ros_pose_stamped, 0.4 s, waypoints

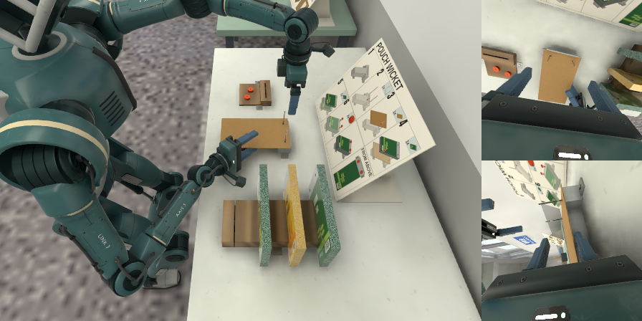R 469 -13 61, 82 56 -11, -4 -14 -99, 50. L 581 24 196, 0 -1 -100, -17 -99 1, 110. Base. Camera 340 -590 762, 9 59 -80, 99 -16 -1
right_pose: {position: {x: 0.4693, y: -0.0128, z: 0.0606}, orientation: {x: -0.675, y: 0.315, z: -0.339, w: 0.574}}
right_gripper: {position: 0.0496}
left_pose: {position: {x: 0.5806, y: 0.0244, z: 0.1964}, orientation: {x: 0.996, y: -0.086, z: 0.001, w: 0.004}}
left_gripper: {position: 0.1100}
base: {forward: 0.0000, left: 0.0000, turn_left: 0.000}

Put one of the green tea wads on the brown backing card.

right_pose: {position: {x: 0.4574, y: -0.0209, z: 0.0622}, orientation: {x: -0.675, y: 0.316, z: -0.338, w: 0.575}}
